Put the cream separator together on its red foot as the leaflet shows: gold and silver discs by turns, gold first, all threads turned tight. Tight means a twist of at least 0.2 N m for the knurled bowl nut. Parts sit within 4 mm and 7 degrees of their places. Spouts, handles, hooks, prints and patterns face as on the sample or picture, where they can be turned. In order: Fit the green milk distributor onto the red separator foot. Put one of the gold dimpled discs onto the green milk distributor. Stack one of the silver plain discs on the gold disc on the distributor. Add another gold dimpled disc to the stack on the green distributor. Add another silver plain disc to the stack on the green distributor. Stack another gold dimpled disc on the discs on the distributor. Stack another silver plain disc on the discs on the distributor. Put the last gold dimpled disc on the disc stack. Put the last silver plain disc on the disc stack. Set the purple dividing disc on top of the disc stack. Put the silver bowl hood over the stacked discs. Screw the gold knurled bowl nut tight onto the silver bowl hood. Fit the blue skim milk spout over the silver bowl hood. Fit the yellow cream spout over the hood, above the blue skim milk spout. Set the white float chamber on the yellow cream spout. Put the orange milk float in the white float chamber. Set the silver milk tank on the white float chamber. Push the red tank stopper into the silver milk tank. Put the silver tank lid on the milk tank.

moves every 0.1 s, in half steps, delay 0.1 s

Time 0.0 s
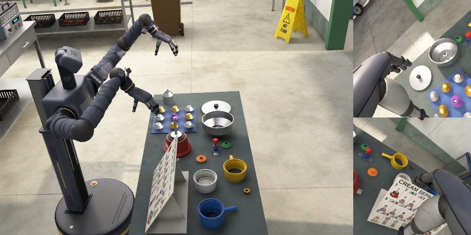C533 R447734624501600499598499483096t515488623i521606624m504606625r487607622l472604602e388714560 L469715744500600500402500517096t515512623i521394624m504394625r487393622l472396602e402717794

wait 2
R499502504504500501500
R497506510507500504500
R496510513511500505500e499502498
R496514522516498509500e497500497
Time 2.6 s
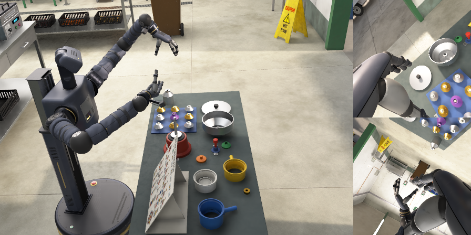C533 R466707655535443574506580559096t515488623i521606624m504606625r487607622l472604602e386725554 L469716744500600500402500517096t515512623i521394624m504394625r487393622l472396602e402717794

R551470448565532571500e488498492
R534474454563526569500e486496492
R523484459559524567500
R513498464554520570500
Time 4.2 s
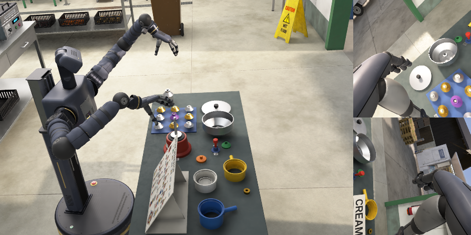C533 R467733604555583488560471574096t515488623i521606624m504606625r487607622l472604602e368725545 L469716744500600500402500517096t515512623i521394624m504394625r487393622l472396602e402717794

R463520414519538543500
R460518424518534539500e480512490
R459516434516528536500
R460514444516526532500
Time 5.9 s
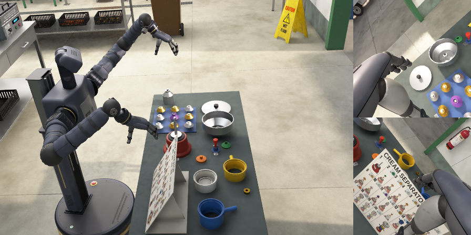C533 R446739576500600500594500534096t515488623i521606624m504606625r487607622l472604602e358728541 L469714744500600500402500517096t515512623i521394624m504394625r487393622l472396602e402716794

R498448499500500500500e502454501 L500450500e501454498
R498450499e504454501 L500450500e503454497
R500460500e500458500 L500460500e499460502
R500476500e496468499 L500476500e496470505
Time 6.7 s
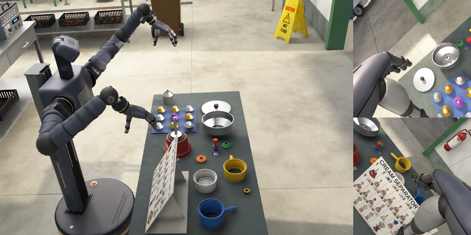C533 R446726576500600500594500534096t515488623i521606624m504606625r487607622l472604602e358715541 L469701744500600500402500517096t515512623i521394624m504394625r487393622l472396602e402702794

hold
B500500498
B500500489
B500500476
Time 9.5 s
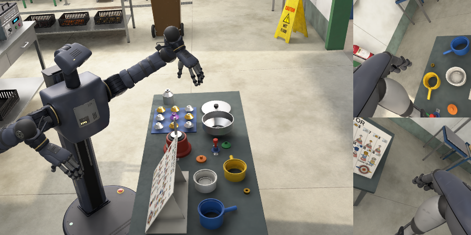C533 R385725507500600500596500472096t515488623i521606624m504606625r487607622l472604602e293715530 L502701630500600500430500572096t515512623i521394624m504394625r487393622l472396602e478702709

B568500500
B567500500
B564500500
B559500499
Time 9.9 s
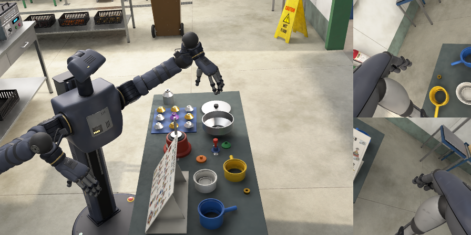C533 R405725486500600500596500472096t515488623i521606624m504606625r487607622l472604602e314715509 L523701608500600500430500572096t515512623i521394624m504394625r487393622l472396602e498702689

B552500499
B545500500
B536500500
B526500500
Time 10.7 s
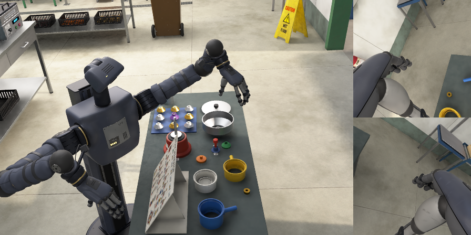C533 R427726464500600500596500473096t515488623i521606624m504606625r487607622l472604602e335715487 L545701586500600500430500572096t515512623i521394624m504394625r487393622l472396602e519702666

R503500503 L501500504 B499500549
R508500504 L506502505 B500500559
B501500561
B500500554
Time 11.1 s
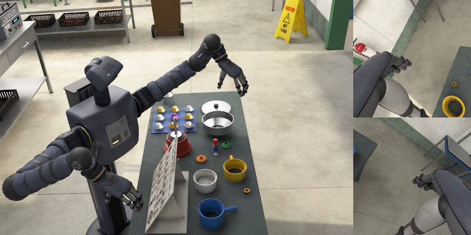C533 R445726470500600500599500485096t515488623i521606624m504606625r487607622l472604602e351715481 L546701606500600500422500562096t515512623i521394624m504394625r487393622l472396602e511702682

R498500498 B500500540
B500500521
R496500496
L499500494
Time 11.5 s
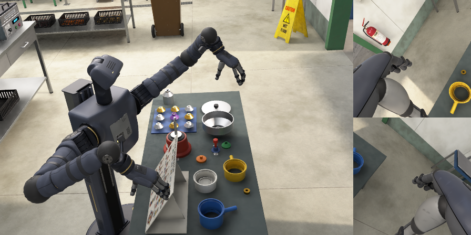C533 R463725478500600500600500497096t515488623i521606624m504606625r487607622l472604602e369715476 L546701626500600500415500552096t515512623i521394624m504394625r487393622l472396602e502702696

R498500496
hold
L500500502
R500500502
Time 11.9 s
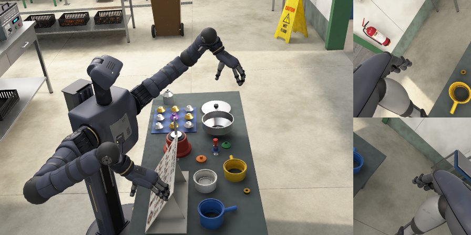C533 R462725477500600500600500497096t515488623i521606624m504606625r487607622l472604602e368715476 L546701624500600500415500552096t515512623i521394624m504394625r487393622l472396602e502702696

hold
hold
hold
hold
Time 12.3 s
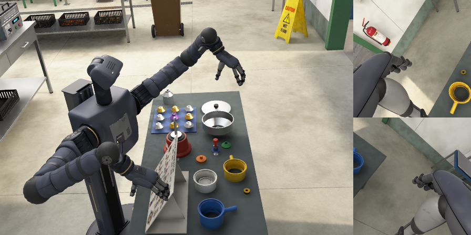C533 R462725477500600500600500497096t515488623i521606624m504606625r487607622l472604602e368715476 L546701624500600500415500552096t515512623i521394624m504394625r487393622l472396602e502702696

E497508
E491524
E486538
E487537
hold
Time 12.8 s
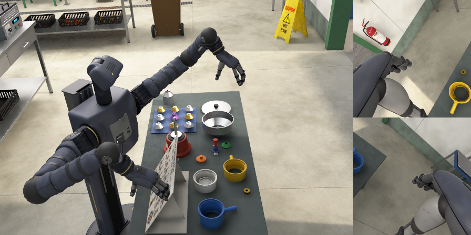C533 R462725477500600500600500497096t515488623i521606624m504606625r487607622l472604602e368715476 L546701624500600500415500552096t515512623i521394624m504394625r487393622l472396602e502702696

hold
hold
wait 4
Lm500501500
Li498500500m500515500r500508501l500501501
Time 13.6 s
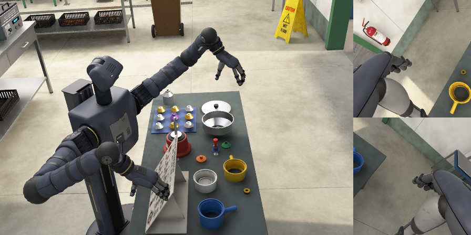C533 R462725477500600500600500497096t515488623i521606624m504606625r487607622l472604602e368715476 L546701624500600500415500552096t515512623i521394624m504394625r487393622l472396602e502702696

Li496500500m500547485r500538496l502520507
Li495500500m501555465r502563471l505552498
Lm502542453r502554450l507562471
Li498500500m502518464r502526452l505541452
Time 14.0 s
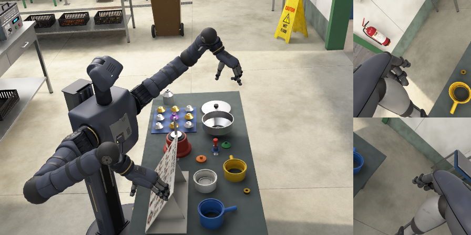C533 R462725477500600500600500497096t515488623i521606624m504606625r487607622l472604602e368715476 L546701624500600500415500552076t515512623i517395624m505447601r488447606l475435607e502702696

Lr501505473l502513464
Ll500499485
Lm500500499r500500497l501500498
L501514506500508500500t500492501i500508501l501500496
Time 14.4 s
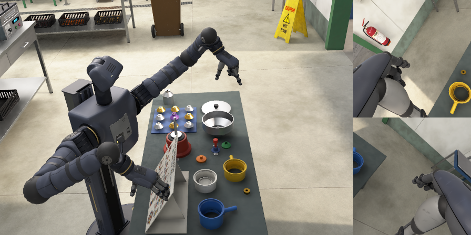C533 R462725477500600500600500497096t515488623i521606624m504606625r487607622l472604602e368715476 L546701624500600500415500552072t515512623i515395624m506457575r490460568l478461563e502702696

L501538518500524500500t500488501i500511501
L502558528500536500500t500487501i500513501l500500497
L501564532498538500500t500489497i500513491
L501564530498538502500t500489491i500509494
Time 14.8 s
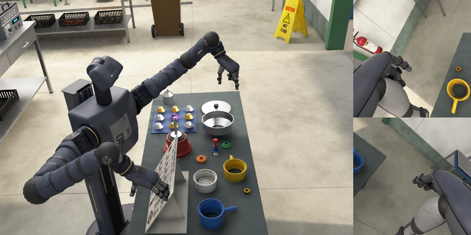C533 R462725477500600500600500497096t515488623i521606624m504606625r487607622l472604602e368715476 L546710628500600500426500567052t515499624i516408625m506457575r490460566l479461560e501708701

L500562528500540502500t500494493i500505492
L500562526500540500500t499498495i499501496
L502562528498538500500t500499499i500501500
L502562530498538502500t500494498i500505500m500500498r500500498l500500499
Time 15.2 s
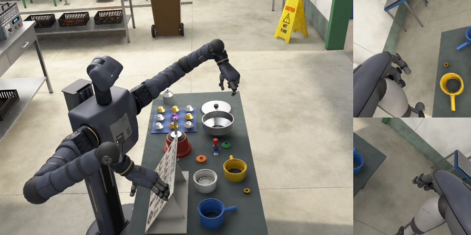C533 R462725477500600500600500497096t515488623i521606624m504606625r487607622l472604602e368715476 L546723634500600500449500586040t515491617i515416616m506457575r490460566l479461560e497718708

L502562530500540502500t499499497i500500499m500500499r501500500l501500500
L501564530500540500500t500500498
L500564528500538500500t500502499m500500501r500500501
L502562528500538500500
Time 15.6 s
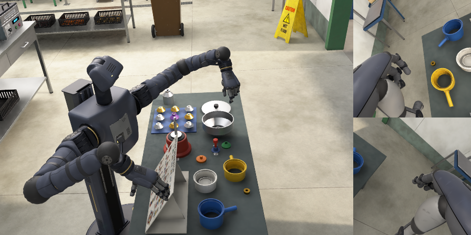C533 R462725477500600500600500497096t515488623i521606624m504606625r487607622l472604602e368715476 L547739642498600500479500598037t515489614i515417615m506457574r491460566l479461560e493725714

L502562528500540502500
L502564528500540502500
L500564528500540500500
L500562530500538500500
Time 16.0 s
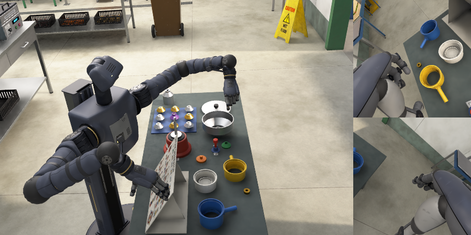C533 R462725477500600500600500497096t515488623i521606624m504606625r487607622l472604602e368715476 L547751647498600500504500600038t515489614i515416615m506457574r490460566l479461560e493727714

L502562530500538500500
L502562528500540500500
L500562526500540502500e510500488
L500564528500540502500e510498486
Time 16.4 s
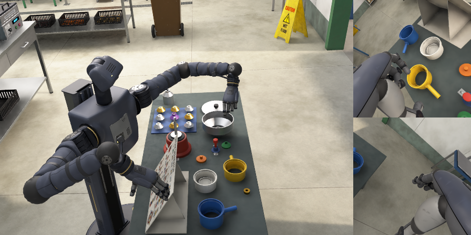C533 R462725477500600500600500497096t515488623i521606624m504606625r487607622l472604602e368715476 L547764653498600501533500594038t515489614i515416615m506457574r490460566l479461560e493728714

L502562528500540500500
L502562528502538500500
L500562528502538500500
L500564528500540500500
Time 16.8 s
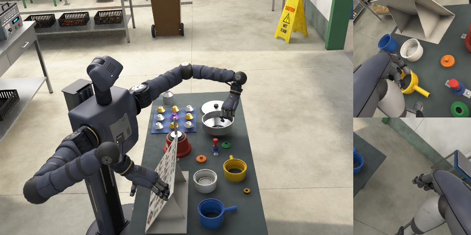C533 R462725477500600500600500497096t515488623i521606624m504606625r487607622l472604602e368715476 L548778659497600502559500581038t515489614i515416615m506457574r490460566l479461560e497729711

L502562528500540500500
L502562528502538500500
L500564526502538500500
L500564524502540500500
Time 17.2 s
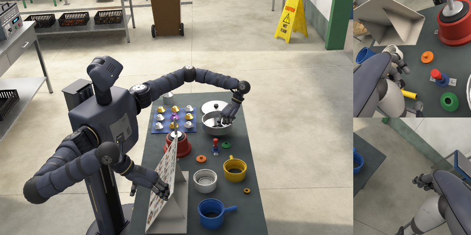C533 R462725477500600500600500497096t515488623i521606624m504606625r487607622l472604602e368715476 L548791666498600503579500561038t515489614i515416615m506457574r490460566l479461560e500731707

L502564524502540500500
L501566520500538500500e518512475
L501566518500538500500e520514473
L502566512502540500500e520514469
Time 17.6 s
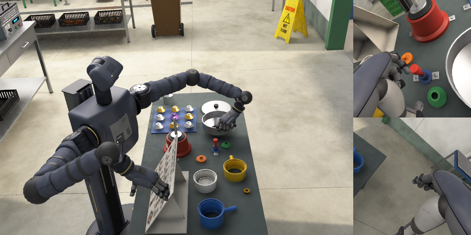C533 R462725477500600500600500497096t515488623i521606624m504606625r487607622l472604602e368715476 L548806670498600504594500535038t515489614i515416615m506457574r490460566l479461560e505734701

L499568506502540500500
L498568502500538500500
L500566502500538500500
L500550500502528500500
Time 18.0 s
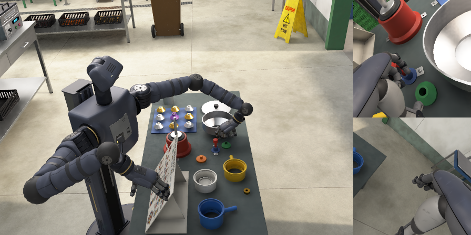C533 R462725477500600500600500497096t515488623i521606624m504606625r487607622l472604602e368715476 L548820672499600505600500507038t515489614i515416615m506457574r490460566l479461560e509739695

L500524500502514500500
hold
hold
hold
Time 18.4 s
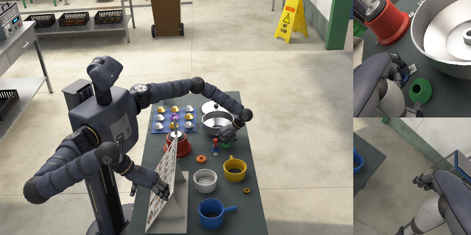C533 R462725477500600500600500497096t515488623i521606624m504606625r487607622l472604602e368715476 L548825672500600506600500497038t515489614i515416615m506457574r490460566l479461560e510742691

hold
L500522500
L502544500
L502542500
L502526498
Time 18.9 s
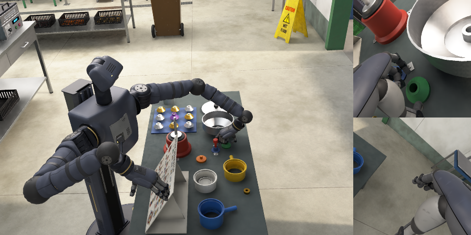C533 R462725477500600500600500497096t515488623i521606624m504606625r487607622l472604602e368715476 L548831672500600506600500497038t515489614i515416615m506457574r490460566l479461560e511745688

L500510500
hold
hold
hold
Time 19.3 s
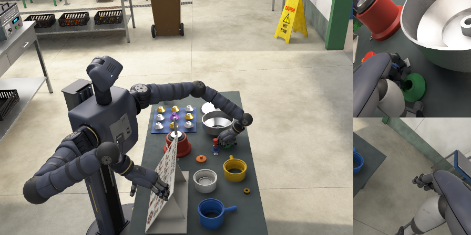C533 R462725477500600500600500497096t515488623i521606624m504606625r487607622l472604602e368715476 L548833672500600506600500497038t515490614i515416615m506457574r490460566l479461560e511746688

L500506500500498500500t501492492i501508492
L500508500t500497499i500502500
Lt500496500i500504500m500500498r500499498l500500499
L500504500t499498502i500502502m500500497r500500497l500500497
L500504500500502500500t500496500i501504499
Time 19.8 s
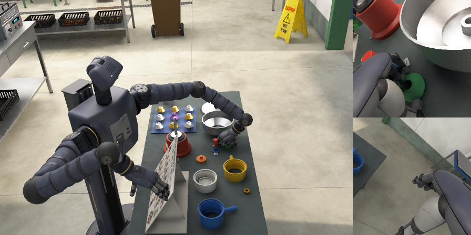C533 R462725477500600500600500497096t515488623i521606624m504606625r487607622l472604602e368715476 L548833672500600505600500498033t516486612i515420613m506456573r490460566l479461560e511746688

Lt500496499i500505499m500500497r500500497l501500497
Lt501495499i501505499m500500497r500500497l501500497
L500504500i500506499m500500497r500500497
Lt500495499m500500497r500500497l500500498
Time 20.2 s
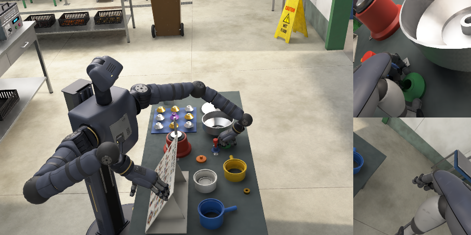C533 R462725477500600500600500497096t515488623i521606624m504606625r487607622l472604602e368715476 L548834672500600505600500497031t516485611i515421613m506456568r490460561l479461555e511746688

L500500500i501506499m500500497r500500497l500499498
L500488500m500500497l500499498
L502472500
L500458500m500499498r500499498l500499499
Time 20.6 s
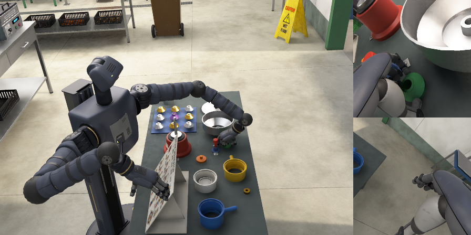C533 R463725477500600500600500497096t515488623i521606624m504606625r487607622l472604602e368715476 L548832672500600506600500497031t515485611i516421612m506456565r490460558l479460553e511746688

L500456500e496474515
L498472500
L500490500m500499499r499499499l500499499
hold
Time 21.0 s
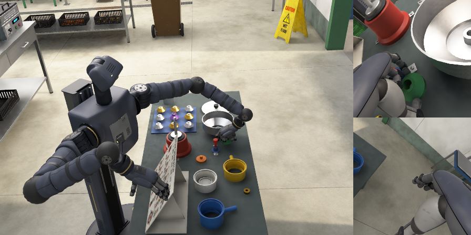C533 R462725477500600500600500497096t515488623i521606624m504606625r487607622l472604602e368715476 L548825672501600505600500497031t515485611i516421613m506455563r490459557l479459552e510741691

hold
L500472500t501495499r500498499
L500442500
L498420500
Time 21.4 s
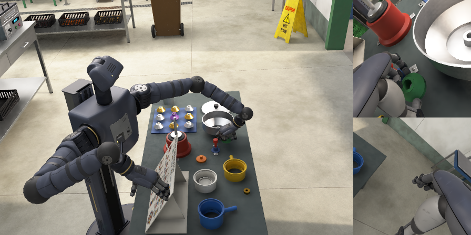C533 R463725477500600500600500497096t515488623i521606624m504606625r487607622l472604602e368715476 L549821672500600505600500497032t516485611i516421613m506455563r490458556l478458551e510741692

L498412500
L500416500
L500428500e494474513
L500458500
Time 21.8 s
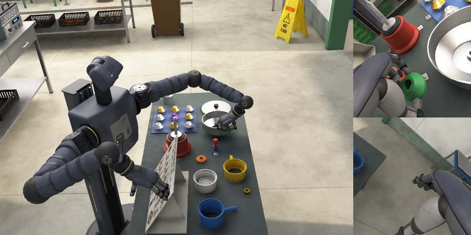C533 R462725477500600500600500497096t515488623i521606624m504606625r487607622l472604602e368715476 L548804672501600505600499497032t516485611i516421613m506455563r490457556l478458551e507735697

L500486500
hold
hold
B500500502
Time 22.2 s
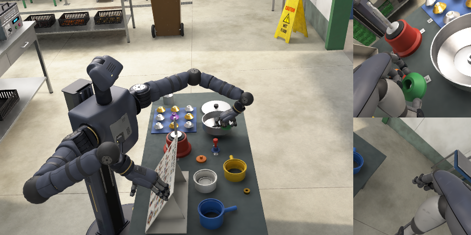C533 R462725477500600500600500497096t515488623i521606624m504606625r487607622l472604602e368714476 L548800672500600505600500497032t516485611i516421613m506455563r490457556l478458551e507732698

B500500508
B500500518
B500500528
R502500504 L501500504 B500500537
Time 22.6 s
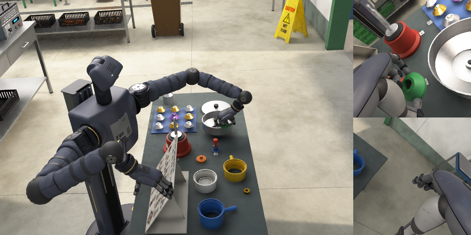C533 R467725479500600500600500500096t515488623i521606624m504606625r487607622l472604602e371714476 L546800677500600506600500501032t516485611i516421613m506455563r490457556l478458551e505732701

B500500545
L498500502 B500500553
R500498500 B500500559
R502498502 L498500502 B500500565
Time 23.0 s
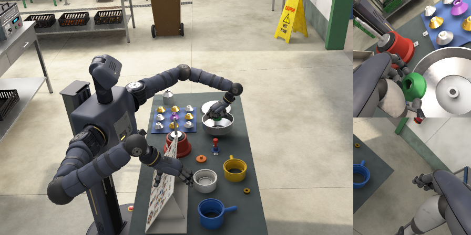C533 R485726491500600500599500515096t515488623i521606624m504606625r487607622l472604602e389714474 L536800698499600506599500515032t516485611i516421613m506455563r490457556l478458551e493732715

B500500571
B500500576
B500500579
B500500581
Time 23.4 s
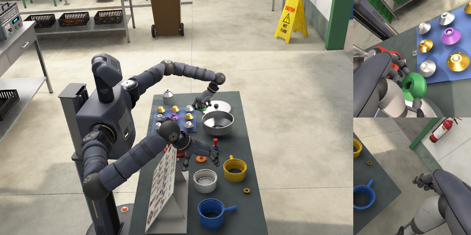C533 R510725514500600500593500535096t515488623i521606624m504606625r487607622l472604602e419714476 L514800727498600505593500536032t516485611i516421613m506455563r490457556l478458551e469732733

L498498499500498500500 B500500582
B500500583
B500500582
B500500580
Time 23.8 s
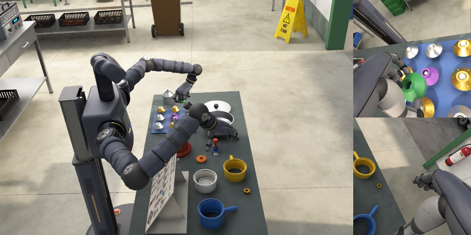C533 R531725546500600500582500557096t515488623i521606624m504606625r487607622l472604602e451714486 L483800753497600505581500558032t516485611i516421613m506455563r490457556l478458551e438732748

B500500576
L500498500 B500500572
B500500567
B500500561
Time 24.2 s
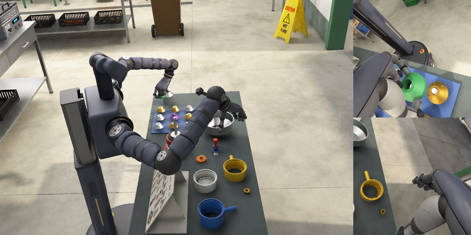C533 R542725578500600500567500574096t515488623i521606624m504606625r487607622l472604602e479714503 L449800769496600504566500575032t516485611i516421613m506455563r490457556l478458551e406732754

B500500554
R500500497 L501500499 B500500546
B500500538
L502498499500502500500 B500500529
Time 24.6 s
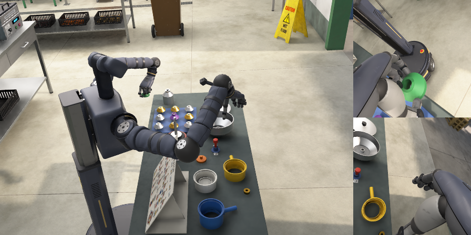C533 R546725601500600500555500584096t515488623i521606624m504606625r487607622l472604602e496714519 L425800776496600503554500584032t516485611i516421613m506455563r490457556l478458551e382732754

R500500497 L502498499 B500500520
R499500496 B500500510
L503498498
hold
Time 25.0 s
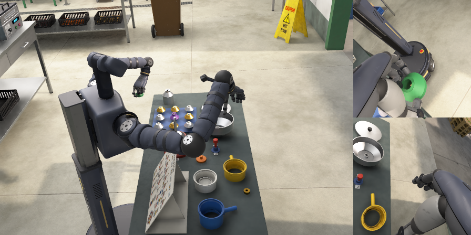C533 R546725609500600500551500586096t515488623i521606624m504606625r487607622l472604602e502714525 L417800777496600503550500586032t516485611i516421613m506455563r490457556l478458551e374732753

hold
hold
R500500500
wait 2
L513492475
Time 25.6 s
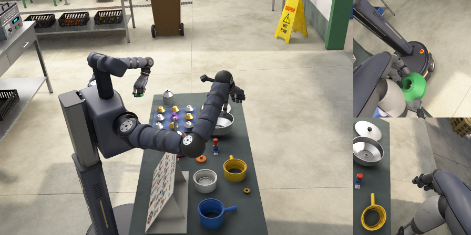C533 R546725608500600500551500586096t515488623i521606624m504606625r487607622l472604602e502714525 L417800777496600503550500586032t516485611i516421613m506455563r490457556l478458551e374732753

L528486451
L540480430
L547476416
L552474410
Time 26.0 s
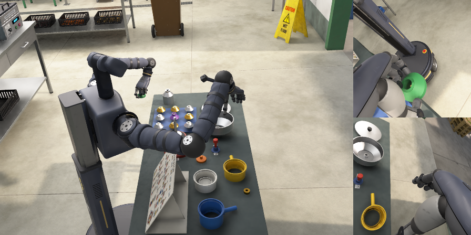C533 R547725608500600500551500586096t515488623i521606624m504606625r487607622l472604602e502714525 L422798768495600503551500586032t516485611i516421613m506455563r490457556l478458551e373732753

L551474408e520490503
L551474408e525488503
L551474408e533492500
L553474407499502498500e540494500
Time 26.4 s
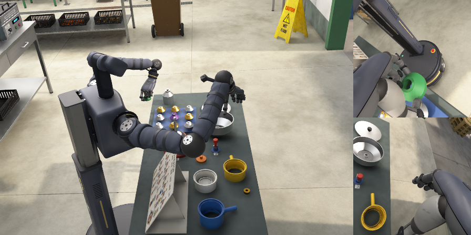C533 R547725608500600500551500586096t515488623i521606624m504606625r487607622l472604602e502714525 L433792749495600503551499586032t516485611i516421613m506455563r490457556l478458551e377730754

L553474407e547490499
L551474408e549490498
L552474410e555492496
L551474408498500501500e562490493
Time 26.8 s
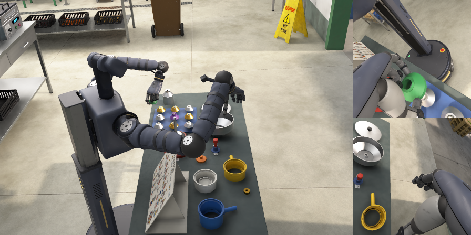C533 R547725608500600500551500586096t515488623i521606624m504606625r487607622l472604602e502715525 L444787729496600503551499586032t516485611i516421613m506455563r490457556l478458551e386728754

L551476408e567488489
L552474410
L552474410
L551474408
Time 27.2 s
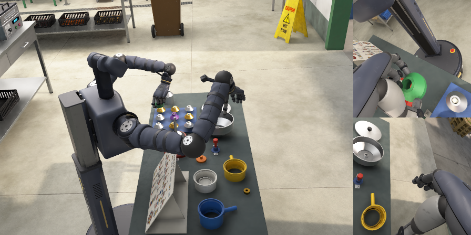C533 R547725608500600500551500586096t515488623i521606624m504606625r487607622l472604602e502715525 L456781709495600503552500586032t516485611i516421613m506455563r490457556l478458551e401726751

L551474408e574482471
L551474408499502498500
L552476410
L551476411e574488456
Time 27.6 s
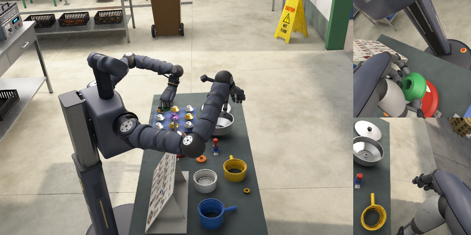C533 R547725608500600500551500586096t515488623i521606624m504606625r487607622l472604602e502715525 L467776689495600503552500585032t516485611i516421613m506455563r490457556l478458551e418723745

L547480416e566484455
L534500436
L521520459
L509518483
